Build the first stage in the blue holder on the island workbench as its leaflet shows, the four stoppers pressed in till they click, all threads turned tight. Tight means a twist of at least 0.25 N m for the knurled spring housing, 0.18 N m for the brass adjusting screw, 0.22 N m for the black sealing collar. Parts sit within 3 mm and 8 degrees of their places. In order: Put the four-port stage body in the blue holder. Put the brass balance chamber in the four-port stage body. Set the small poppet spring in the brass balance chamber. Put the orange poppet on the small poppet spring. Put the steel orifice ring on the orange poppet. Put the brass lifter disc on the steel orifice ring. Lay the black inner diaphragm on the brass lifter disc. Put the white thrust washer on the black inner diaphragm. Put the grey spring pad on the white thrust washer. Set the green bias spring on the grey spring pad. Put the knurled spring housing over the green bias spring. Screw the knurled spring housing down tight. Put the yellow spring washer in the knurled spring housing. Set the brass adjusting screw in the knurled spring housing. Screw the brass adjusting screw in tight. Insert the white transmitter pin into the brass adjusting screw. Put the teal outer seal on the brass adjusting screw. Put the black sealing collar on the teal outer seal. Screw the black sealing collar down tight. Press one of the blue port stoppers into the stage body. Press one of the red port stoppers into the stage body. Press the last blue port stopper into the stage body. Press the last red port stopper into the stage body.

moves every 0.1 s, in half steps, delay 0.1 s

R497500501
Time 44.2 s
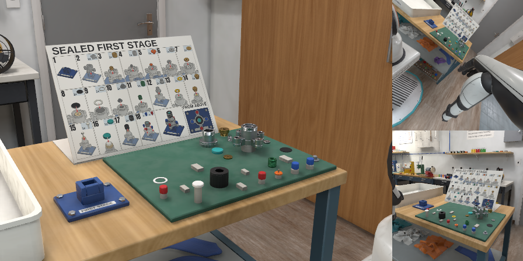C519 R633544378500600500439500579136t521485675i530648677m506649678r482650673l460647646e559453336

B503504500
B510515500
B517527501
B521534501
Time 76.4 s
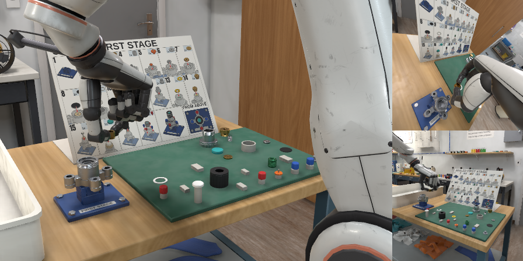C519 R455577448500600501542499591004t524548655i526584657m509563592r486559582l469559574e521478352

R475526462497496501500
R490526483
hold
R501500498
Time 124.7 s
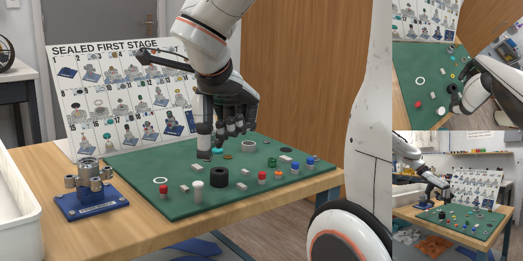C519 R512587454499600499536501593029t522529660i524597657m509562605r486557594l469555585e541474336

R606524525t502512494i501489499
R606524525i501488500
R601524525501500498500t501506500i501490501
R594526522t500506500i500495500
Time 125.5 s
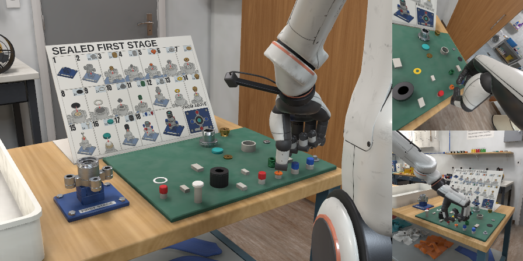C519 R546598462499600499535501594001t524549655i526581657m509562605r486557594l469555585e541474344

Rt500503500i500499500m500500501r500501500l501500500
Ri501500500m499500502r500500501
Rt500502500l500500502
Rt500501499i500498499m499500499r500500499l500501499
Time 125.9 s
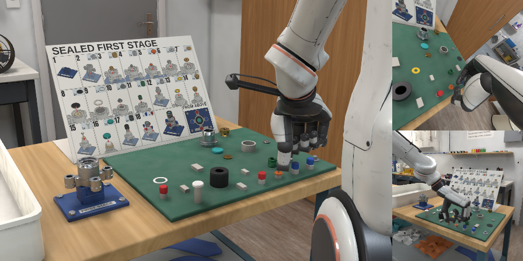C519 R546598462500600500535500594000t524551655i526580657m508562605r486557594l470555584e541474344

Rt500502500i499500500m500501500r500501500l500501500
Rt500502500i500499500m500500499r500500499l501500500
Rt500502499i500498499m500500496r500500497l501500497
Rt500501500i500501500m500500501r500500501l500500501
R500500500
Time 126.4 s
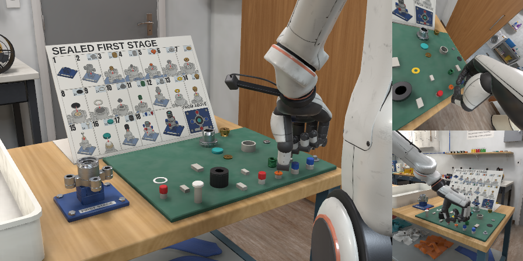C519 R546598462500600500535500594000t524553654i526579656m508562603r486557592l470556582e541474344

R498500499t500500501i500502501r500500502
hold
hold
hold
R490506501
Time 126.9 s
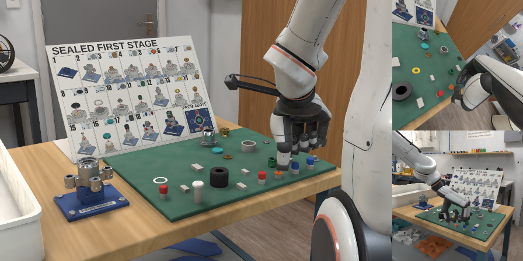C519 R545598462500600500535500594000t525553655i527581657m508562606r486557594l469556585e541474344

R482514502
R484518502
R494516501i499500500
R500510500
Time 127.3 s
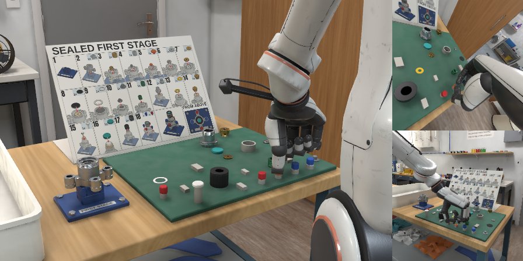C519 R543600463500600500535500594000t525553655i527581657m508562606r486557594l469556585e541475346

hold
hold
Ri501500500
hold
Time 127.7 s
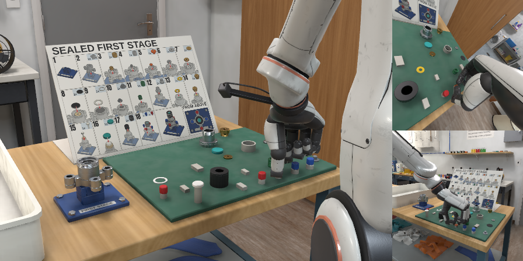C519 R543602463500600500535500594000t525553655i526581657m508562606r486557594l469556585e541475347

Ri500499500
hold
R499502497i499500500
Ri499500500
hold
R501502498
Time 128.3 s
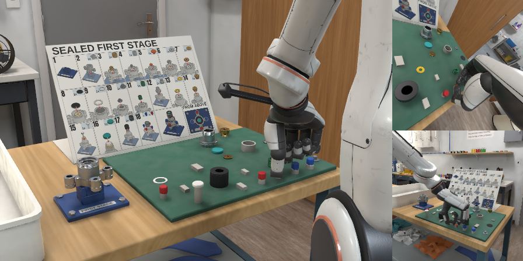C519 R543602463500600500535500594000t525553655i526581657m508562606r486557594l469556585e541475347

Ri501499500
Rm499500500
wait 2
R499494497
R499492497
hold
R500500500
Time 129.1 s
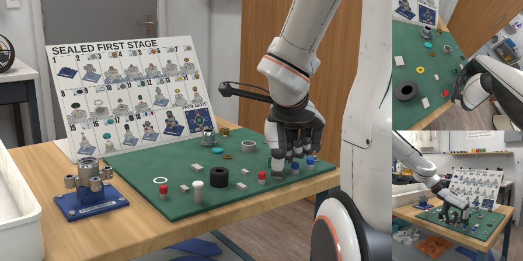C519 R543601462500600500535500594000t524553655i527580657m508562606r486557594l469556585e541475347

R500502500
hold
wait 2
Rt500505500i501495500
hold
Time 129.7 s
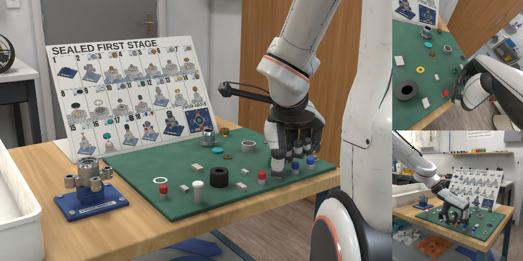C519 R543601462500600500535500594000t524553655i527580657m508562606r486557594l469556585e541475347

Ri501495500
Rt500499500i500499500
Rt500502498i500498498m500500498r500500498l501500498
Ri500497498m501500495r500500496l501501496
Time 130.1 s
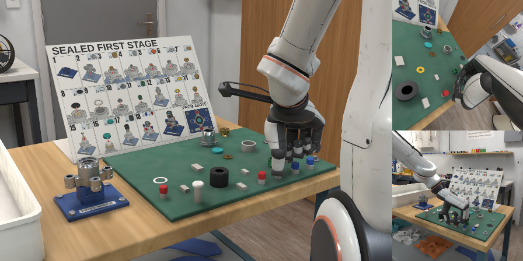C519 R543601462500600500535500594000t524556655i528576657m508562605r486557594l469556585e541475347

Rr500500496
Rt500503499i499497499m501500495r500500496l501501496
Rm501500496r500500496l501501497
R500492500m501500496r500500496l501501497
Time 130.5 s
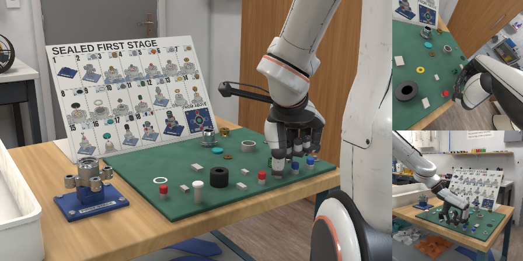C519 R543601463500600500535500594000t524557654i527575656m509562599r486557589l470557580e541475347

R501478498t501504499m500500496r500501496l500501497
R495468497i501496498m500500496r500501496l500500497
R483464493m500500496r500501496l500501497
R459466489t501505498i501495497m500500496r499501496l500501497
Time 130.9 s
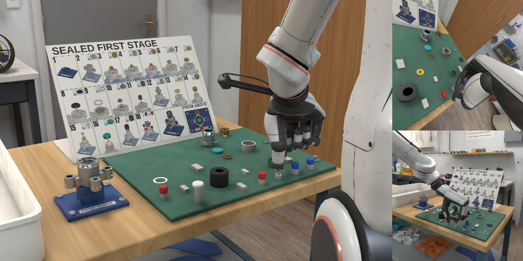C519 R542597462500600500535500594000t524557654i527575657m509562594r486558584l470558576e541474344

R432470483i501494497m500501496l500501497
R410474476t501506497r499502498
R400478473499502502500t501507497i501493496m500502498
R398480472t501508496i501492495r500502499
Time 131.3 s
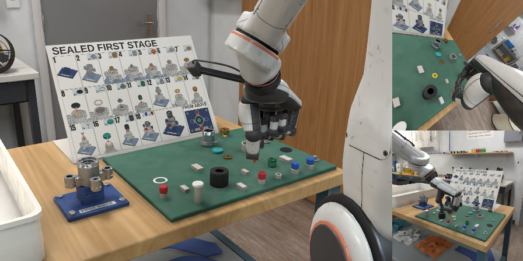C519 R526590458500600501536499593000t524557654i527575657m509563590r486559580l469559573e541474338

R398482472t501509496i502491495
R395480473497500501500
R397480474
R398480472
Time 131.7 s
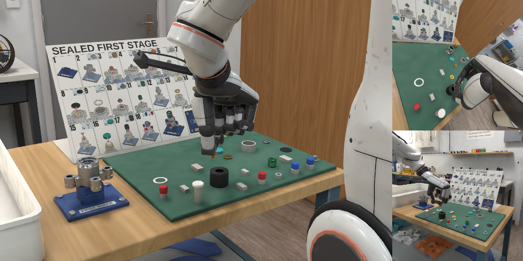C519 R504585453501600501537499593000t524558655i527575657m509564589r486561580l469559572e540474338

R398480472498500503500
R395480473
R397480474
R400480473496500502500
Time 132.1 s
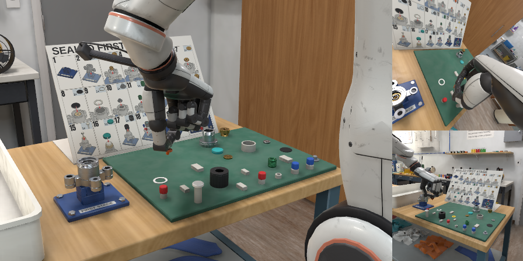C519 R479580446501600501538498593000t524558655i527575657m509564589r486561580l469559572e535474342

R395480473
R398482472
R400482473499500502500
R418492479
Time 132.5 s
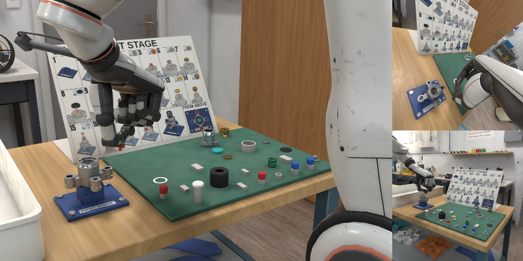C519 R460577441501600501538499592000t524558655i527575657m509564589r486561580l469559572e528476346

R442506485499500502500
R470510492
R489506498
R498500499
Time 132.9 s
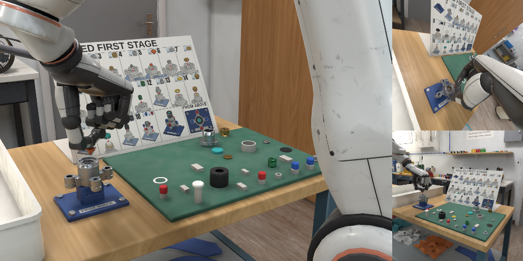C519 R449578438501600501539499592000t524558655i527575657m509564589r486561580l469559572e521478349

R503498499
hold
hold
hold
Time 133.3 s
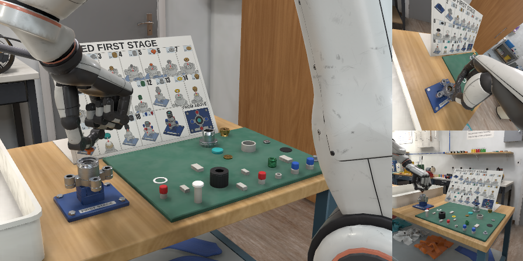C519 R449578438500600500538500592000t524558655i527575657m509564589r486561580l469559572e520478349

hold
hold
hold
R504498501
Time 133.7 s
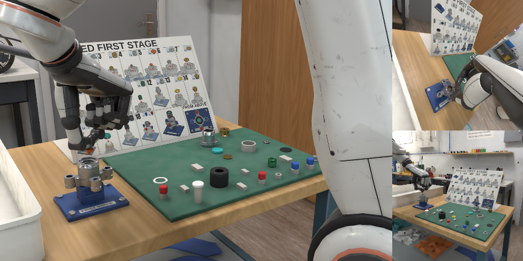C519 R449578438500600500538500592000t524558655i527575657m509564589r486561580l469559572e521478349

hold
hold
hold
R497510501
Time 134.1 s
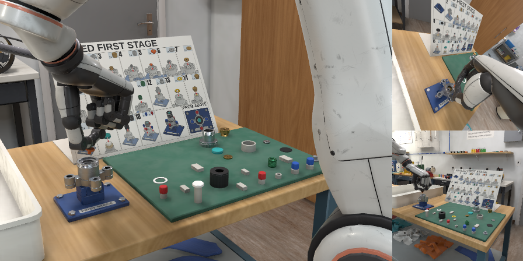C519 R449578438500600500538500592000t524558655i527575657m509564589r486561580l469559572e521478349

R493522503
R493520503
R499510502
R503508499
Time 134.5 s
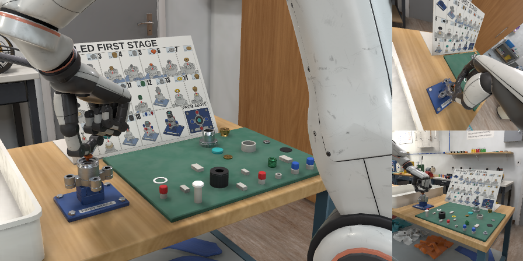C519 R447581439500600500538500592000t524558655i527575657m509564589r486561580l469559572e519478351

R504508498
R503508499
R501508498
R503508499
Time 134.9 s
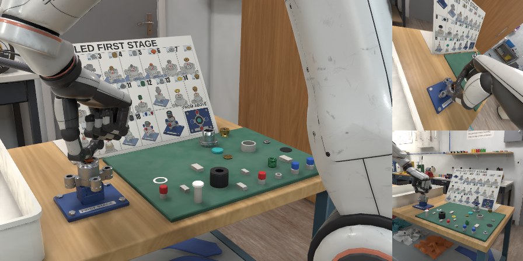C519 R448583439500600500538500592000t524558655i527575657m509564589r486561580l469559572e518479351

R503508499
hold
hold
hold
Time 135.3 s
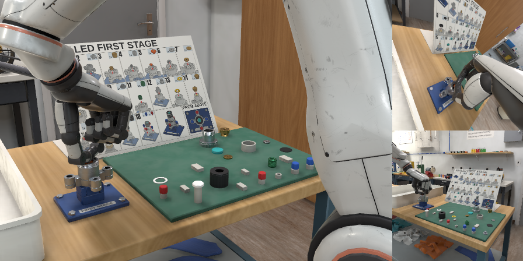C519 R448585439500600500538500592000t524558655i527575657m509564589r486561580l469559572e518479351

Rt501506497i501493496
Rt500502499i500498499
Rt500499500i500501500
Rt500498500i500502500
Rt500498500i500503500
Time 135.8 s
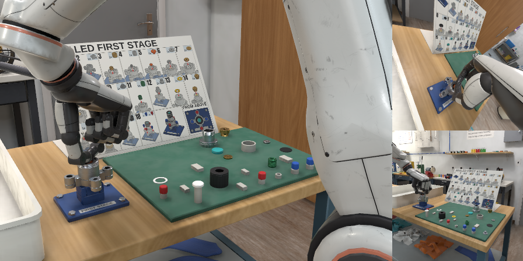C519 R448585439500600500538500592000t524557655i527575657m509564589r486561580l469559572e518479351

Rt500497500i500504500
Rt500494500i499508501m500499503r500499502l500499502
Rt500490501i498511501m500499508r500496504
R502498501t500489501i497512501m500499508r500498508l501497507
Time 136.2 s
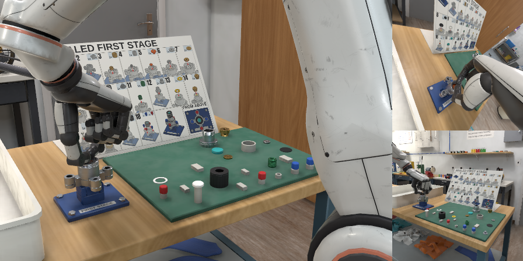C519 R448585438500600500538500592000t524554654i527578655m509564591r486560581l469559573e518479351

Rt501492501i498509501m499500509r500499506l501499504
R503498499t501495500i498506501m499500503r500500504l502497505
R503488499i499503501m500500503r500500503l501498504
R504474498t500503499m500499506r500499506l501499506
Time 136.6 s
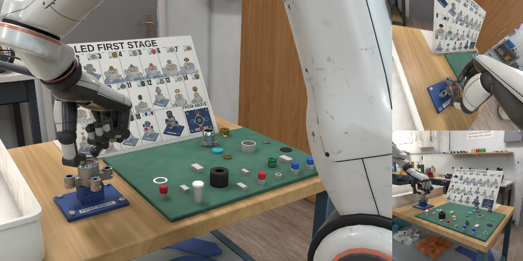C519 R448584439500600500538500592011t525544655i525590657m509563600r486558588l470555580e518479351

R509468497t500508499i501496499m500499504r500500504l500501503
R516472494t500511497i501493497m500499498r500501498l500502498
R513484495t500501501i501495500m500500502r500500501l500500501
Rt500498500i500499500m500500502r500500501l500500501
